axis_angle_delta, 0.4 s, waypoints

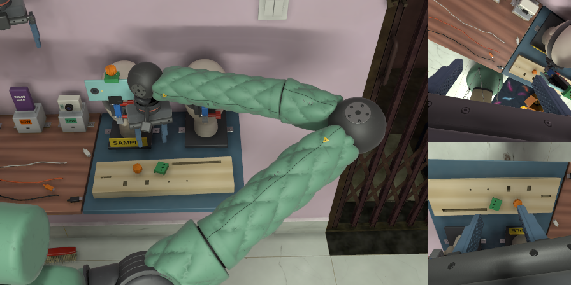R 550 -341 220, 1 3 -100, 1 100 3, 55. L 771 -43 436, 0 0 -100, 0 -100 0, 110. Camera -385 -261 1184, 66 -18 -73, -27 -96 -1

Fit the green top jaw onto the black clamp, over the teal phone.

right position: 2.6 0.7 -9.5; rotation: -0.04 0.03 -1.00 24.6
left position: 0.0 0.0 0.0
